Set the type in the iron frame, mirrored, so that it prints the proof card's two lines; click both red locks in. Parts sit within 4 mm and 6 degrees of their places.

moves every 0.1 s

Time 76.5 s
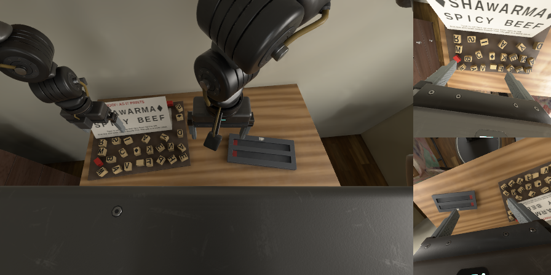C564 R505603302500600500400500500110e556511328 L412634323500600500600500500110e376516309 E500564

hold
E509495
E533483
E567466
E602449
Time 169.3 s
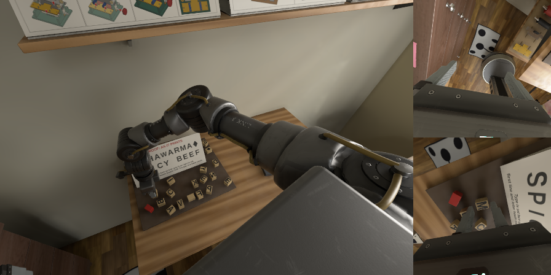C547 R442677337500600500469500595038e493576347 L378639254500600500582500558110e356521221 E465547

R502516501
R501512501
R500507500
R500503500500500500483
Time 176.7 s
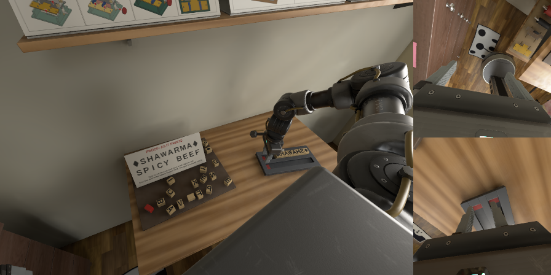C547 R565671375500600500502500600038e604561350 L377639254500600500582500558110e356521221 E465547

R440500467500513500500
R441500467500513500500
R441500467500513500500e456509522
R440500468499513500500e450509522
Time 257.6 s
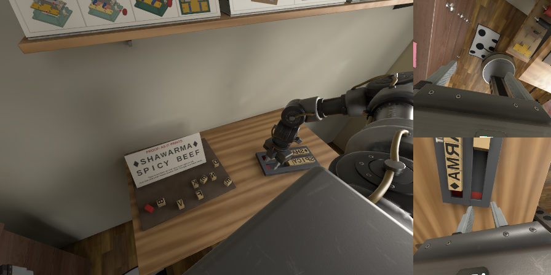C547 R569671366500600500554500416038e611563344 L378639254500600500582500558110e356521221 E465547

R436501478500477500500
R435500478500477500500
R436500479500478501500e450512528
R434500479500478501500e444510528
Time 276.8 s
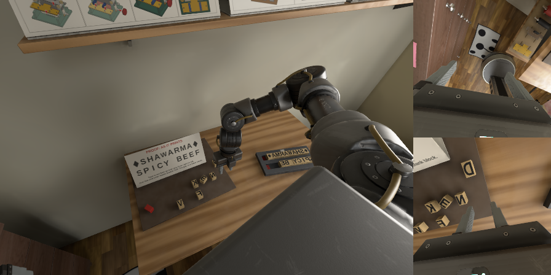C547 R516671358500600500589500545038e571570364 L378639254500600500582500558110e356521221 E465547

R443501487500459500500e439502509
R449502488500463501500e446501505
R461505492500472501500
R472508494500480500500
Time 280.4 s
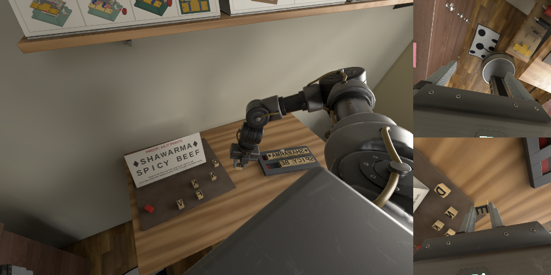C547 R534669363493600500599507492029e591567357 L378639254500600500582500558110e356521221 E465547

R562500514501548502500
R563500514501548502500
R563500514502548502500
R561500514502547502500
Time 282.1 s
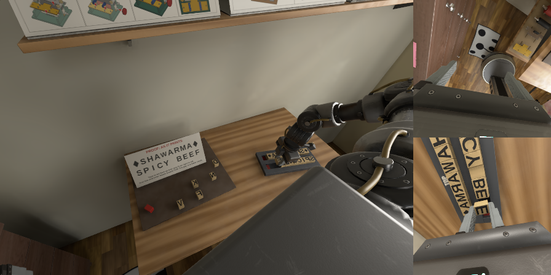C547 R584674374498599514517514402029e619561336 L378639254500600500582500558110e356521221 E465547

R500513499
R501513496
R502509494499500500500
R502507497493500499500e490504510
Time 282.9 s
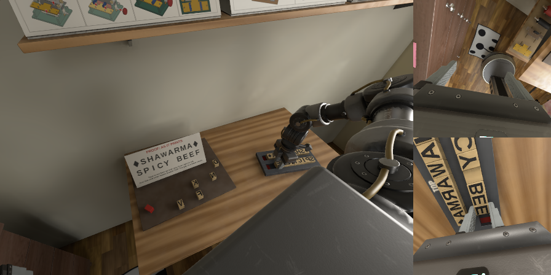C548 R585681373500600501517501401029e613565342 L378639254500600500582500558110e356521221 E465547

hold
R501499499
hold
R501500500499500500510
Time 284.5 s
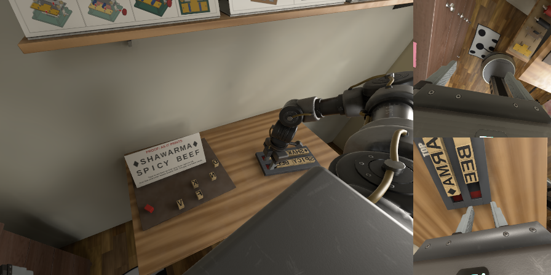C547 R566671366500600501523501403038e610564345 L377639254500600500582500558110e356521222 E465547

R437500474499494500500
R437500474499494500500e454512529
R437500475500495500500e448512529
R438500475500495500500e443513526
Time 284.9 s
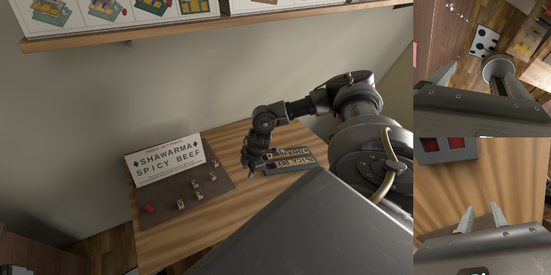C547 R541671356500600500531500405038e592569356 L377639254500600500582500558110e356521222 E465547

R438500475499494500500e439513523
R437500475499494500500
R437500474500494500500
R438500474500494500500
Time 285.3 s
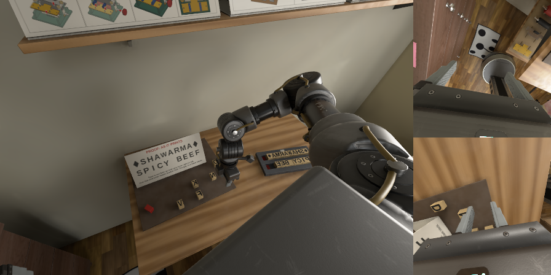C548 R515671345500600500538500408038e566574364 L378639254500600500582500558110e356521221 E465547

R444501477500495500500
R450502480500496500500e442508500
R461505484500496500500e455506498
R471508488
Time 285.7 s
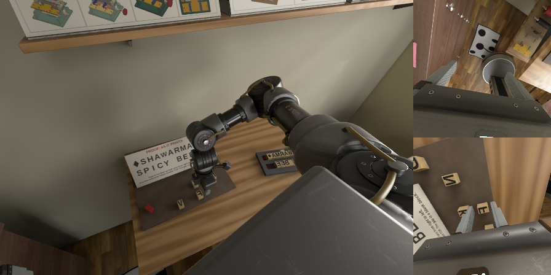C547 R496672338500600500544500410038e542578365 L378639254500600500582500558110e356521222 E465547

R485510494
R495509498
R500506500
hold
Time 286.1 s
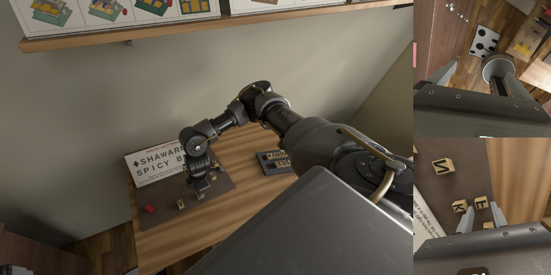C547 R490676335500600500545500411038e537581363 L378639254500600500582500558110e356521221 E465547

hold
hold
hold
hold
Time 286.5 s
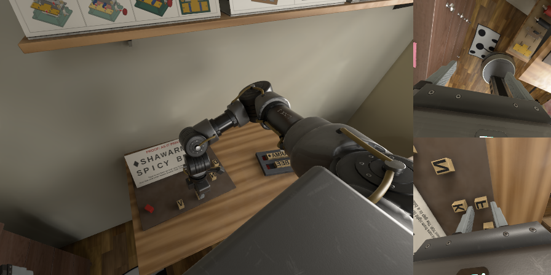C547 R490676335500600500545500411038e537581363 L378639254500600500582500558110e356521221 E465547

hold
hold
R500507501500499500500
R500514501
R500516500500499500500
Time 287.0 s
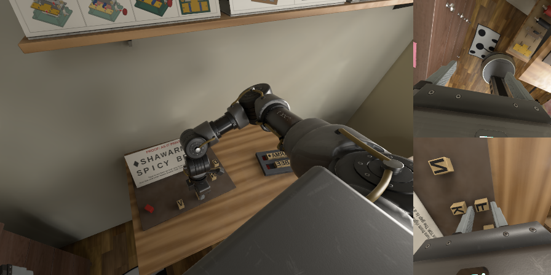C547 R491679336500600500546500411038e538583363 L378639254500600500582500558110e356521222 E465547

R500512500
R500507500
R500503500500500500483
R499501500
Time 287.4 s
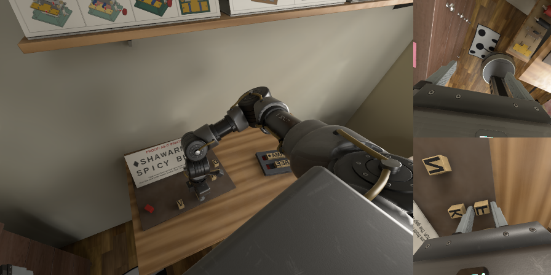C547 R490682336500600500546500411038e537585362 L378639254500600500582500558110e356521221 E465547

R500501500
hold
hold
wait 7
R500495500
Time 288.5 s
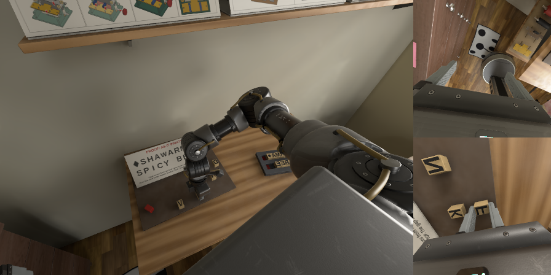C547 R490682336500600500546500411029e538585362 L378639254500600500582500558110e356521222 E465547

R501487500
R503477502
R509472504500501500500
R523475510501502501500
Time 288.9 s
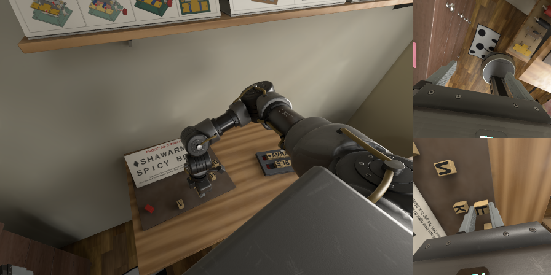C547 R492674336500600500546500411029e540580364 L378639254500600500582500558110e356521221 E465547

R539482516502504501500e543480507
R552490521502505501500
R558496524502506501500
R562500526502506501500
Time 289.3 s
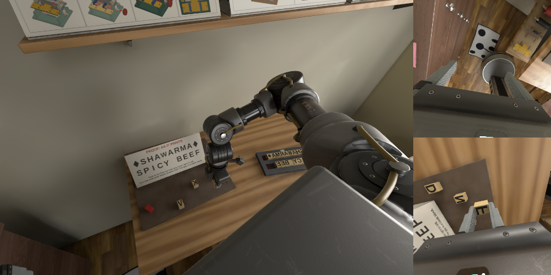C547 R511669344499600503540503408029e562574365 L378639254500600500582500558110e356521221 E465547

R561500526502506501500
R562500525503506501500
R561500525503506501500
R562500526503507500500
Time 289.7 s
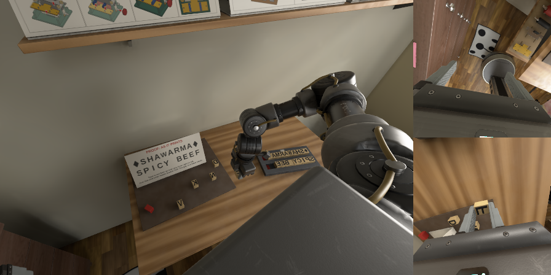C547 R536669355497600507532507405029e590570357 L378639254500600500582500558110e356521221 E465547

R561499526503507500500
R561500526503506501500
R560500525503506501500
R555501523503505501500
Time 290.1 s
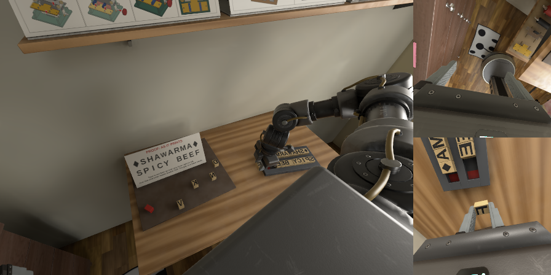C547 R558669364497599510524510403029e611564344 L378639254500600500582500558110e356521221 E465547

R548502520503505500500
R537505516502504500500
R526507512502503500500
R514509506
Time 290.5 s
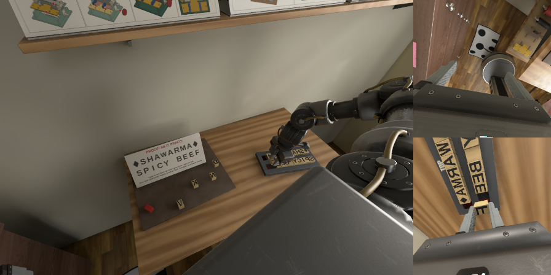C547 R577671372498599513517514402029e618561338 L377639254500600500582500558110e356521221 E465547

R506509502
R500506500
hold
hold
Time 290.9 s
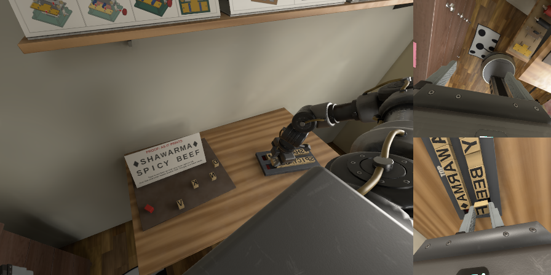C547 R578674373498599514517514402029e617562338 L378639254500600500582500558110e356521221 E465547

hold
R500500500
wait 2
R500507500
R500513499
R501514496
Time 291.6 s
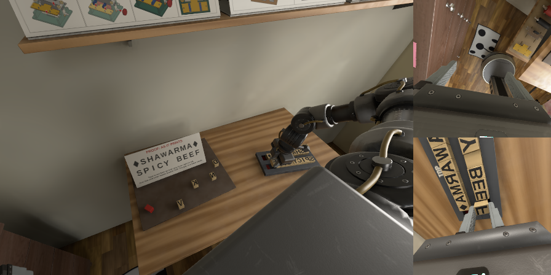C547 R578677373498599514517514402029e616563339 L378639254500600500582500558110e356521222 E465547

R502509495499500500500
R503507498493500499500e491502509
R503506501488500498500e483504516
R503505501489500498500
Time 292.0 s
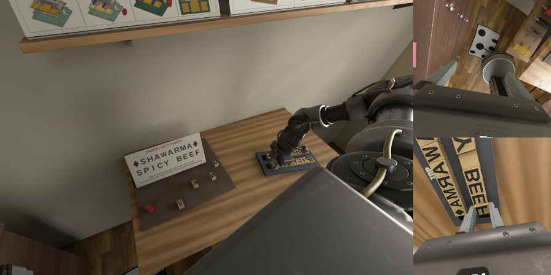C547 R579680372499600505517506402029e613565343 L377639254500600500582500558110e356521222 E465547

R503504501494500499500
R504502501
R503501500
R502500500
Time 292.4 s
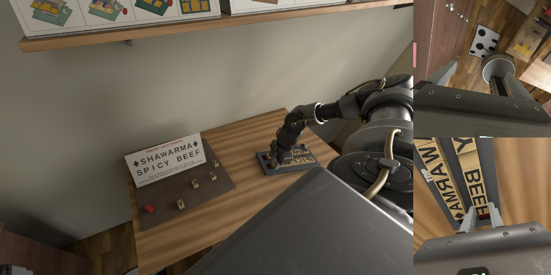C547 R580681372499600500517500401029e611565344 L378639254500600500582500558110e356521221 E465547

R501500500500500499500
hold
hold
R502499500500500500510
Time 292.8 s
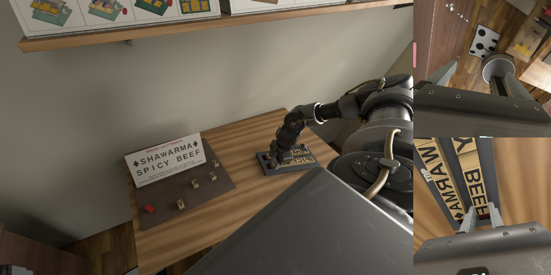C548 R580681372500600500517500401029e611565344 L378639254500600500582500558110e356521221 E465547

R502499500500500500509
hold
R501498501
R500493500
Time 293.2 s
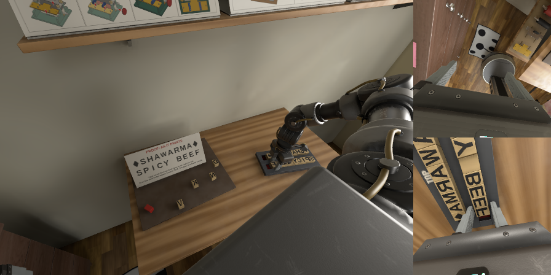C547 R580680372500600500517500401038e611565344 L377639254500600500582500558110e356521221 E465547

R498487499
R490481497500499500500
R481479493500496499500
R463483487500493499500
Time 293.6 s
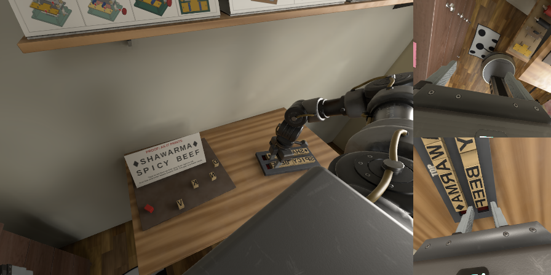C547 R576674371500600500519500402038e612563343 L377639254500600500582500558110e356521221 E465547

R448490481500490500500
R438496478500488500500
R436499476500488500500
R434500476500488500500e453511529
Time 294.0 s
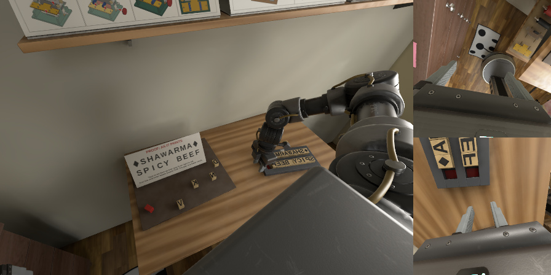C547 R554671363500600500534500406038e602566351 L378639254500600500582500558110e356521221 E465547

R434500475500487500500e446511529
R434500476500487500500e440512527
R434500475499487500500e437513523
R434500475499487500500e433512519
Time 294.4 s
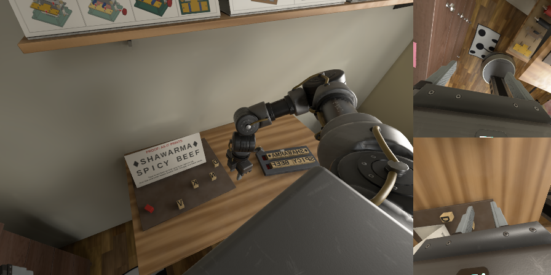C547 R527671353500600500550500414038e578571362 L378639254500600500582500558110e356521221 E465547

R434499475500487500500e429512514
R434500475500487500500e428511509
R435499476500488500500e428509503
R435500476500488500500e428506498
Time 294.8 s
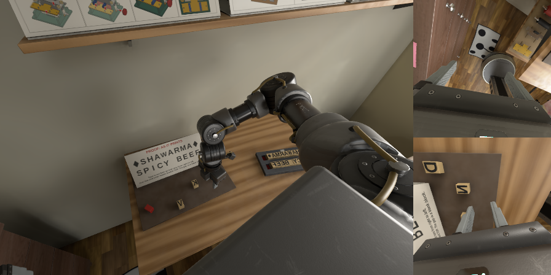C547 R500671343500600500565500424038e549576366 L378639254500600500582500558110e356521221 E465547

R435500476500488500500e430505493
R435500475500487500500e431503488
R434499475500487501500
R434499475500487501500
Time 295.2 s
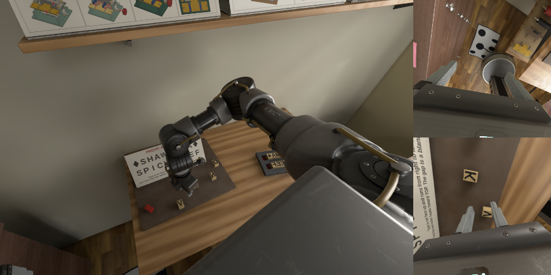C547 R473671333500600500578500437038e520577361 L378639254500600500582500558110e356521221 E465547

R436500476500488500500
R441501477500488500500
R447502480500489501500
R457505484500492501500
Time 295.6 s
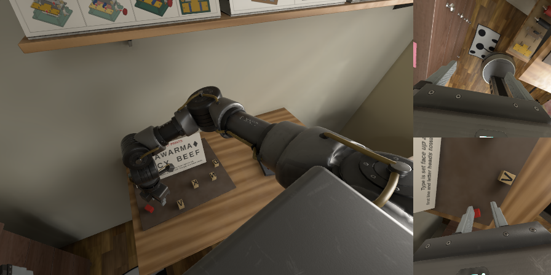C547 R449672324500600500587499451038e497578349 L378639254500600500582500558110e356521222 E465547

R470508489500495500500
R484510494501497500500
R494509498
R499506500
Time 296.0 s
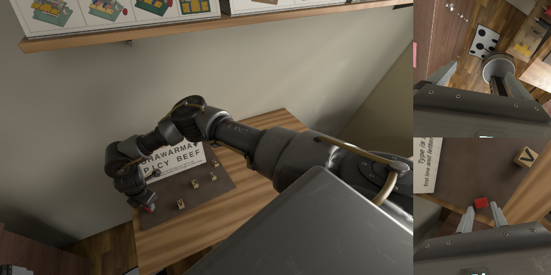C547 R440675321501600500590499456038e489580342 L378639254500600500582500558110e356521222 E465547

R500502501500500501500
hold
hold
hold
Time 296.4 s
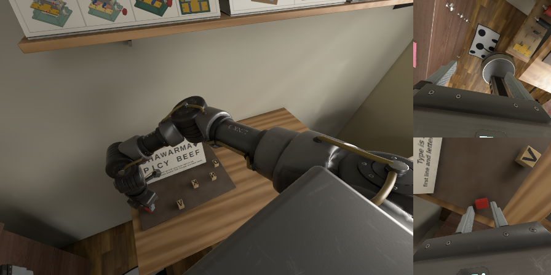C547 R440676321500600500590500456038e490581342 L378639254500600500582500558110e356521221 E465547

R500507500
R500514501500501500500
R501516500
R501512500
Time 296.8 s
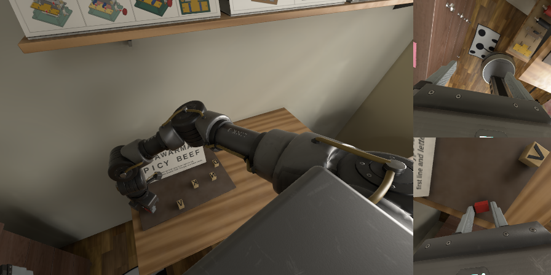C547 R440680321500600500589500455038e490584341 L378639254500600500582500558110e356521221 E465547

R500507500
R500503500500500500483
R500502500
hold
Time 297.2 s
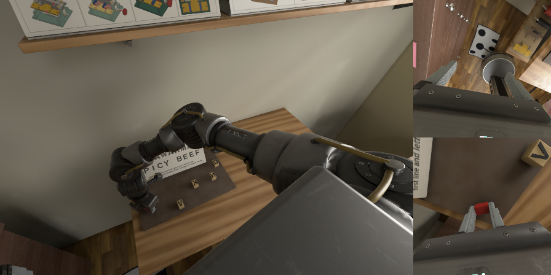C547 R440682321500600500589500455030e489585341 L378639254500600500582500558110e356521222 E465547

hold
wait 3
R500494500e499493502
R501487500
R504476502500501500500
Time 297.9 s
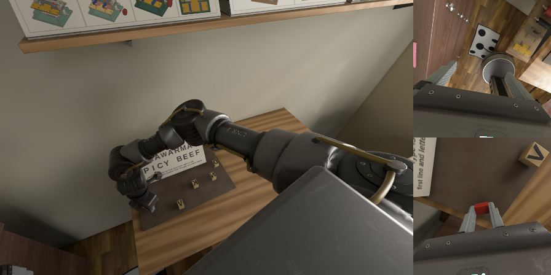C547 R440679321500600500589500455029e489583341 L378639254500600500582500558110e356521221 E465547

R511471504500502500500
R527474510500505501500
R543482516500508501500e538483532
R557492522500511501500e547483534
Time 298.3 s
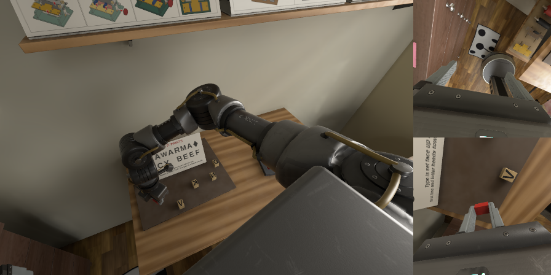C547 R453669326498600501585502448029e499576351 L378639254500600500582500558110e356521222 E465547

R563497525501513501500e555489532
R566500525501513501500e562497528
R566500524501513501500e566498524
R565500524501513501500e568497519
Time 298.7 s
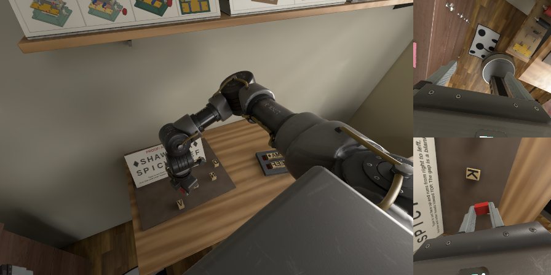C547 R479669335497600503574504433029e523573362 L378639254500600500582500558110e356521221 E465547

R565500525501513501500e570496514
R565500525501513501500
R564500525501513501500
R565500525501513501500
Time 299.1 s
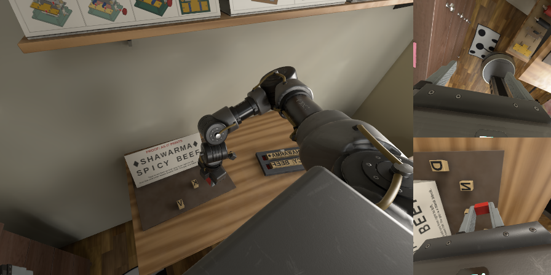C548 R505669346496600505560507420029e552572366 L378639254500600500582500558110e356521221 E465547

R564500525502513501500
R564500524502513501500
R564500524502513501500
R564500524502513500500
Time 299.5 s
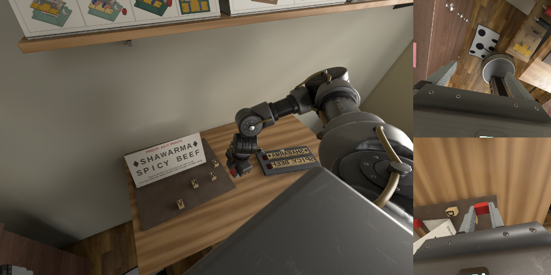C547 R528669354495600508546509412029e583569360 L378639254500600500582500558110e356521221 E465547

R565500525502513500500
R565500525502513501500
R564500525502512501500
R558501522502511501500
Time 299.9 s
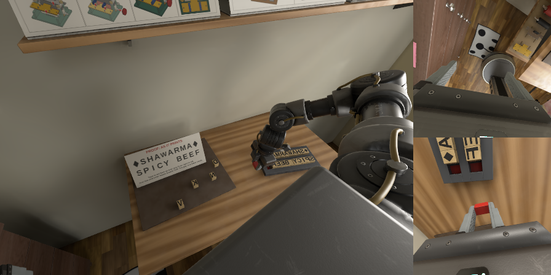C547 R557669366496599511528512405029e606564348 L377639254500600500582500558110e356521221 E465547

R552503519502511500500
R541505516502509500500
R530507512501506500500
R516509507
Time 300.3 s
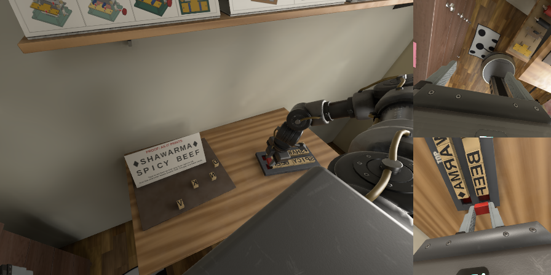C547 R573672372497599513517514402029e615562340 L378639254500600500582500558110e356521221 E465547

R506509502
R500506500
hold
R500501500
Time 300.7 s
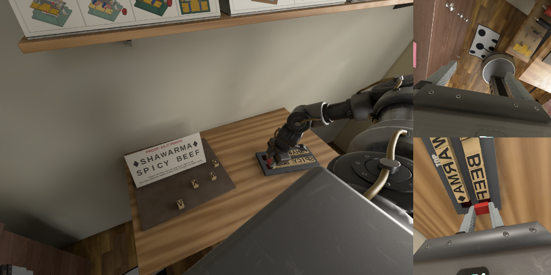C547 R573674372497599514517514402029e615563340 L378639254500600500582500558110e356521221 E465547

hold
hold
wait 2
R500502500
R501507500
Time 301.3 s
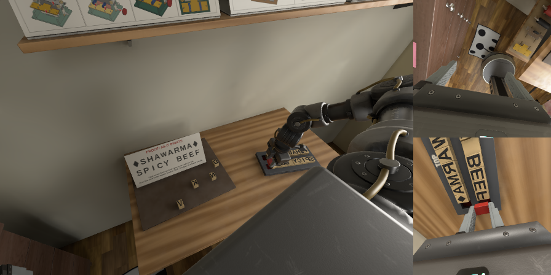C547 R574674372497599514517514402029e615563340 L378639254500600500582500558110e356521221 E465547

R502512499
R502511497
R502508495499500500500
R501507497494500499500e490502509
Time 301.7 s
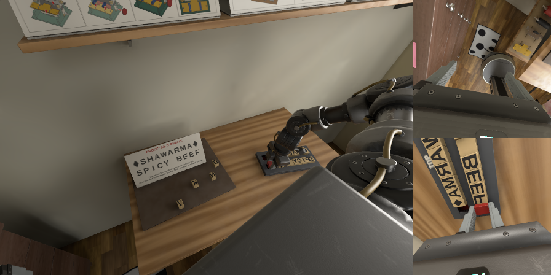C548 R574678371498599513517513402029e614564341 L378639254500600500582500558110e356521221 E465547

R500507500488500498500
R499506501489500498500
R499503500494500498500
R502501499
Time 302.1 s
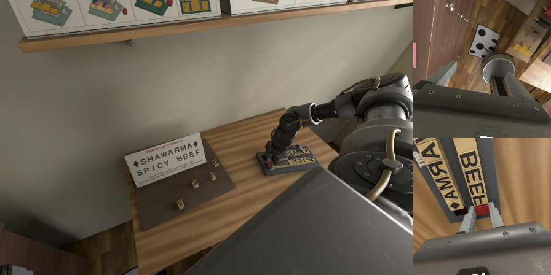C548 R574681371500600500517500402029e609566346 L378639254500600500582500558110e356521221 E465547

L501499499
R501500500
L500500500
hold
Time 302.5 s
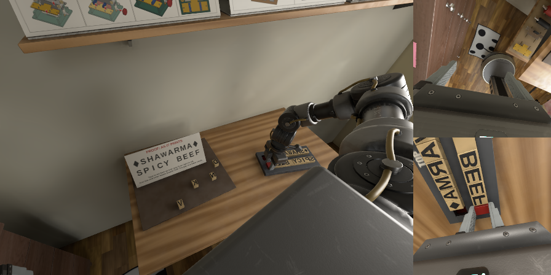C547 R574681371500600500518500402029e608566346 L378639254500600500582500558110e356521221 E465547

R501503500
R501506500
R501508500500500500500
R501510500
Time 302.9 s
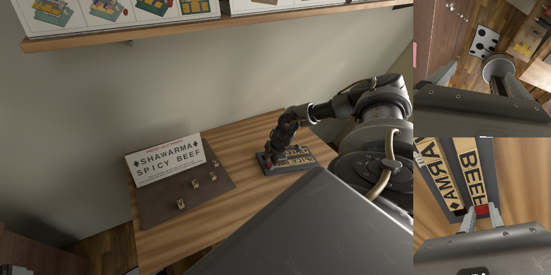C547 R574681372500600500517500402029e608566348 L378639254500600500582500558110e356521222 E465547

hold
hold
hold
R502506500
R502502500
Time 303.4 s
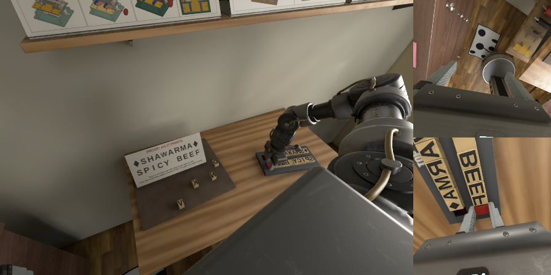C547 R574681372500600500517500402029e608566347 L378639254500600500582500558110e356521222 E465547

R502500500
R502499500
hold
hold
R501500500500500500510
